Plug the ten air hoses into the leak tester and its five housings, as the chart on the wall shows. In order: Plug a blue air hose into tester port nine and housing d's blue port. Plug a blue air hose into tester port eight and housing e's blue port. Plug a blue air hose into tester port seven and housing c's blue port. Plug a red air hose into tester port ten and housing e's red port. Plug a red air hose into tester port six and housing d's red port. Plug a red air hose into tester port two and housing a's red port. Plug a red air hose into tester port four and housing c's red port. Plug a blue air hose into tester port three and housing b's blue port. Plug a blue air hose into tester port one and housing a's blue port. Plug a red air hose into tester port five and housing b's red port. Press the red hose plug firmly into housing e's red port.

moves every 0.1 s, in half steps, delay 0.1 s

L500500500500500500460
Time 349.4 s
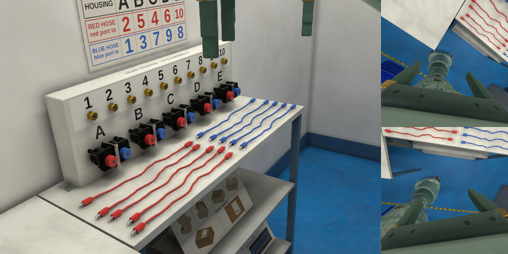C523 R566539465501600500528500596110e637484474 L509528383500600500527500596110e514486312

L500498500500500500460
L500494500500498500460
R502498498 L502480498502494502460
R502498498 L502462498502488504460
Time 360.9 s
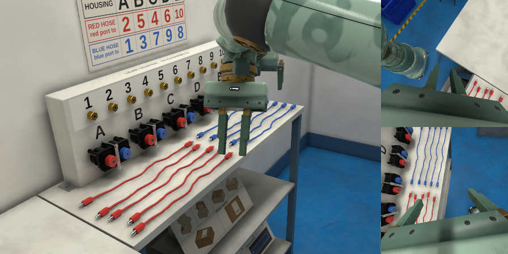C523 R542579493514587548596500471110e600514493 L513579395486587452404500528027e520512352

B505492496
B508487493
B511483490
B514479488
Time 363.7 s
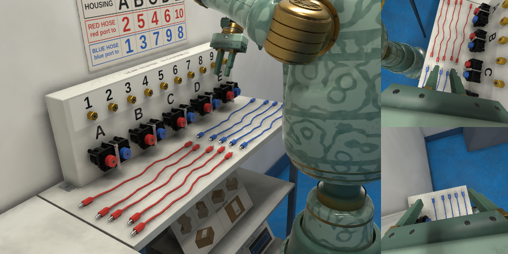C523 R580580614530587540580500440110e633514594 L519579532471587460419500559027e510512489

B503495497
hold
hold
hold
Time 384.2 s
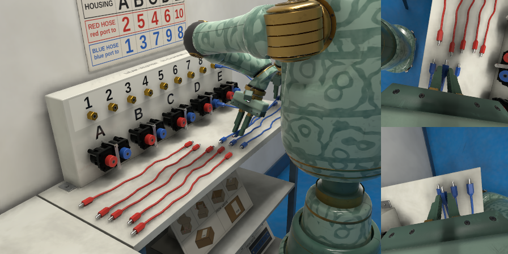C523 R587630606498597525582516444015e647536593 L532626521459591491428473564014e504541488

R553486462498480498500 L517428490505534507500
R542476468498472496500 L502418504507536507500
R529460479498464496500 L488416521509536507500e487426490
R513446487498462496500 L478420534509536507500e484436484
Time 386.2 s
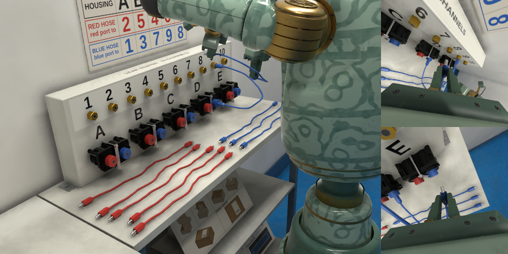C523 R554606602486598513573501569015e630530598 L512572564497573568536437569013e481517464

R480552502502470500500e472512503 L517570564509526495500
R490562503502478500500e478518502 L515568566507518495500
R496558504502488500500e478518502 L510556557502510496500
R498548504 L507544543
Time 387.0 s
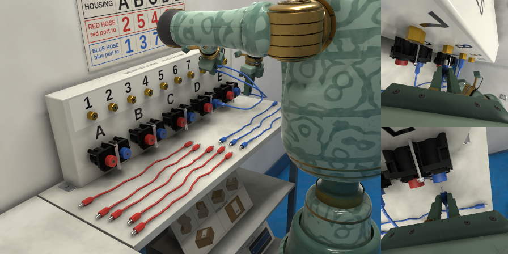C523 R550622603484598511560500580015e623535598 L515590582510570571545433559013e488533476

hold
R500500500
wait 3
R498498502 L498500502502500502500
R496496504 L494500503
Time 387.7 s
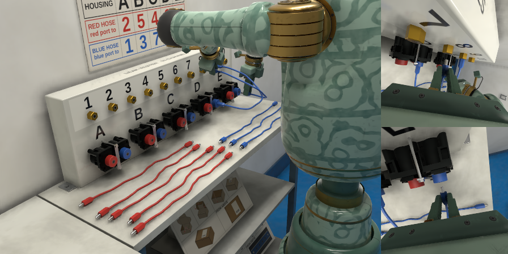C523 R550622603484598511560500580015e623535598 L515590582510570571545433559013e488533476

R493496505 L491500505502498502500
R493498505 L489500505
R491498507 L489500507
R489498507 L489500509502500500500
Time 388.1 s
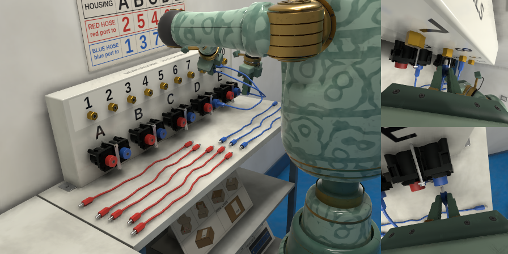C523 R548621605484598511560500580015e621535598 L512590583508569572545433559013e489534476

R487498509 L487498511
R485500510 L485498508
L485498510
hold
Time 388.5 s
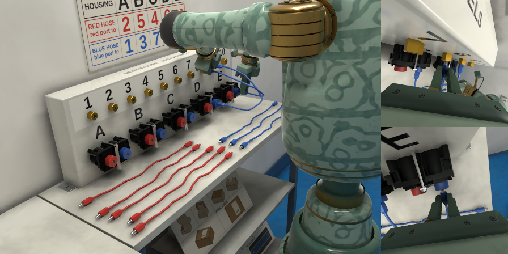C523 R546621606485598511560500580015e619535598 L511590584509569572545433559013e489534477

hold
hold
R489498509 L489498507
R483498512 L483498512
R478500516 L478498516
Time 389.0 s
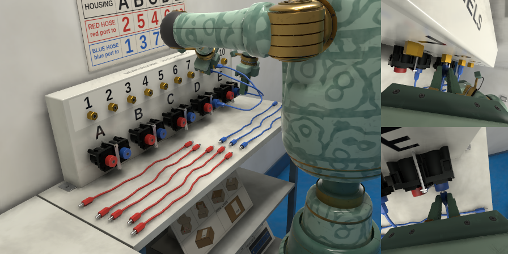C523 R546621606485598511560500580015e618535598 L510590585509569572545433559013e490535477

R476500517 L476498517
hold
hold
R489500507 L489498509
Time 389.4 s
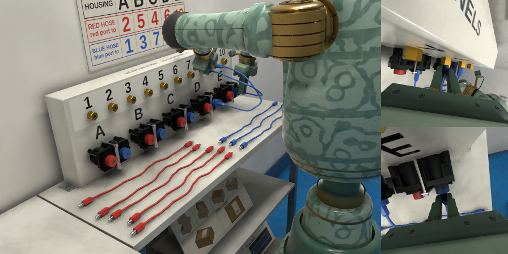C523 R545621607486599510560500580014e616535598 L509590585510570571545433559013e490535478

R496500504 L496498504
R500500498 L500498500
R504500496 L504498496
R505500494
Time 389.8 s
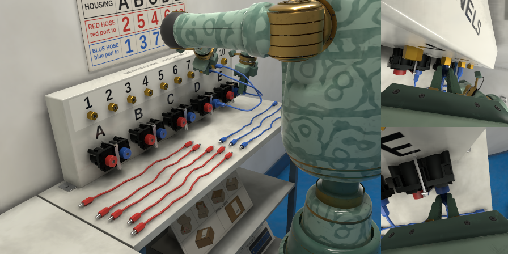C523 R545621607485598511560500580014e618535598 L509590585509569572545433559013e489534477

hold
L502498496
hold
R502498498500500500500
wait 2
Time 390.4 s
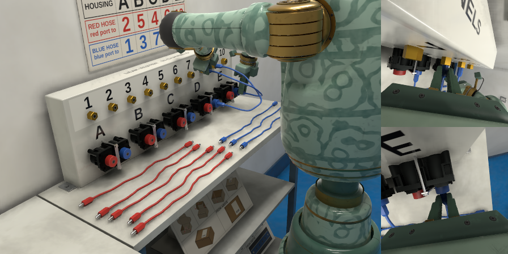C523 R545621607484598512560500580014e619535598 L509590585508569572545433559013e489534477

L505498494
R502498498
hold
hold
hold
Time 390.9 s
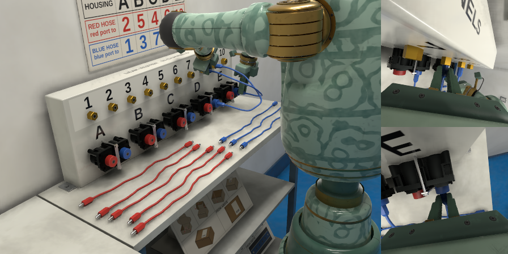C523 R545621607484598512560500580014e619535598 L509590585508568572545433559013e489534477

R502498498500500500513 L505498494500500500513
hold
hold
hold
hold
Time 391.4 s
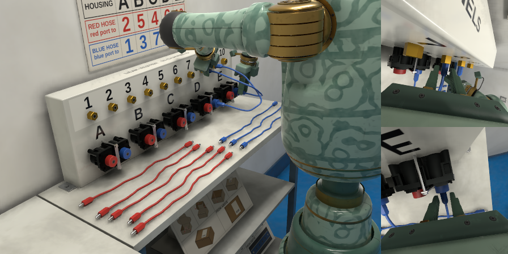C523 R545621607484598512560500580027e619535598 L510590585508568573545433559026e489534477

hold
R502498496 L500496498
R505494494 L501492494
R504488496 L500486486
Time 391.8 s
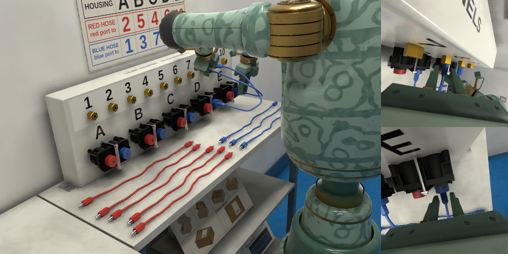C523 R545621607484598512560500580027e619535598 L510590585508568572545433559026e489534476

R504478496500502500500 L497476473498498502500
R509468495500504500500 L494464461496494502500
R519462494498510500500 L493452451494486503500
R531462493498518502500 L492438445489478505500
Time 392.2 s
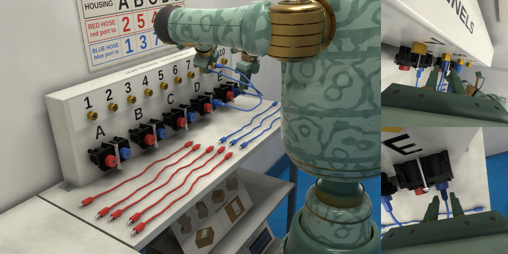C523 R546617606484598512561500579027e621533598 L509585580506569572544434560026e486530473

R547468491498526504500 L496432443485472504500
R563476491498534504500 L506434442483468504500
R571480492498538504500 L521454436481466504500
R575484492498538504500 L538482426480464502500
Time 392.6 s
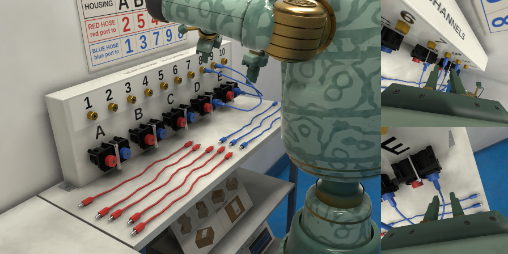C523 R556610605484598513574503567027e632531597 L508572568491575565533441573026e484514468

R576486490498538504500 L550506413480464502500
R578486491498538504500 L557518404480464500500
R577484493498538504500 L560524398480462500500
R577486493498538504500 L562528398480462498500
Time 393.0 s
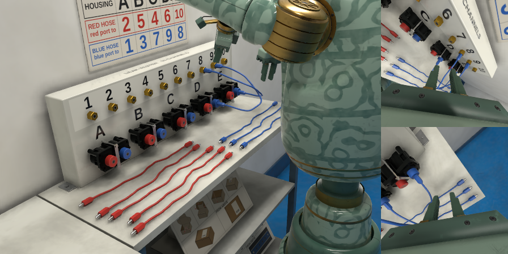C523 R573607603485598516591507541027e653532591 L519572549474583548510453587026e490501470

R575486492500540504500 L562530398480462496500
R575488492500540504500 L559532402481464494500
R569494492500538504500 L552544413481464494500
R559508493499538506500 L542562432481462492500
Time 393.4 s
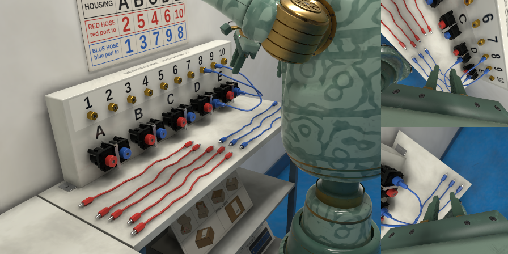C523 R589604601487597520599511513027e667533581 L531578528466589530485464592026e496500475

R541526496502538504500 L527582455481462490500
R524548499502538504500 L515598474483464490500
R512562501502536504500 L506608487485464488500
R506570501502536504500 L505612492485464486500
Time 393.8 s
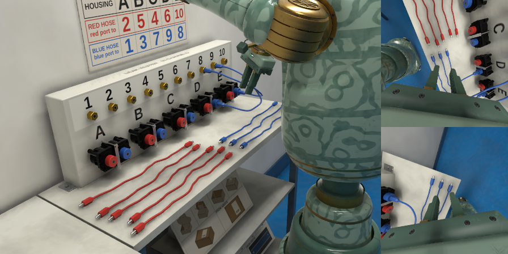C523 R597611600489597523598514486027e669533580 L536596520467594509459477588026e498514483

R500570504502538504500 L505612494487464487500
R493564505503538506500 L502608496489464487500
R483550512503536506500 L492598503491466487500
R469534523504534504500 L478582514492466485500
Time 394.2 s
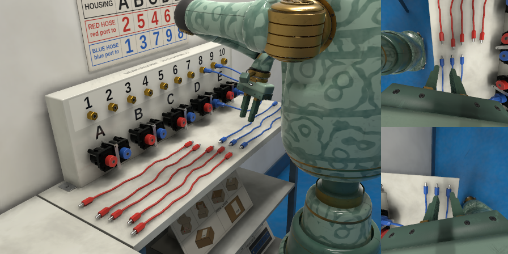C523 R596626602493596527590518460027e660535587 L536620519476597492435490575026e499534485

R456520531502530504500 L458556530493470487500e488560483
R447510538502524504500 L441534544495478489500
R450502537502516502500 L434514549499486494500
R461500528502508500500 L443504544500492496500
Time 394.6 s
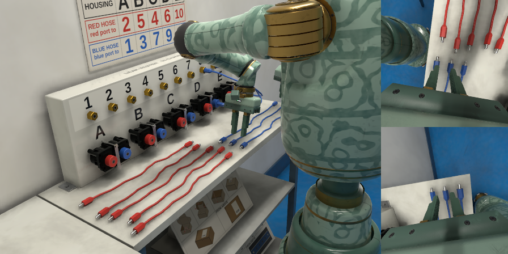C523 R587630609497595530580520443027e647536593 L527631526486598483421500562026e497543483

R474498517 L463500528
R487498509 L480498514502500500500
L493498505
R500498500
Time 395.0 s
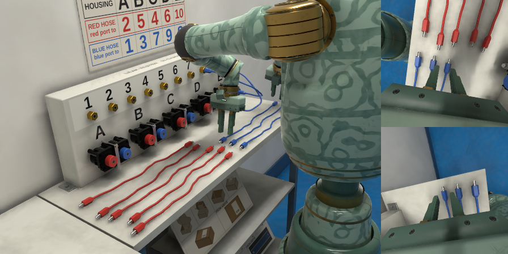C523 R582630612497595530579521442027e643537594 L520631531488598483420501560026e498544483

hold
hold
hold
R500502500500500500496 L500502500
R498506500 L498506502
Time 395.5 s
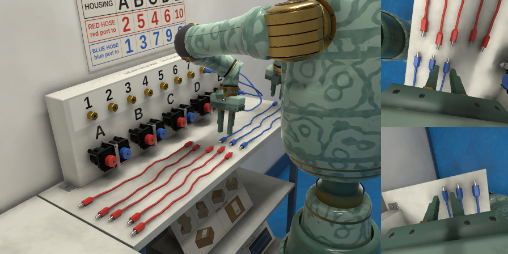C523 R582630612497595530579521442023e643537594 L520631531488598484420500560026e498544483

R496518500500502500500 L496516502
R494528499 L494526503
R494532501 L494532503
R492530503 L496532504
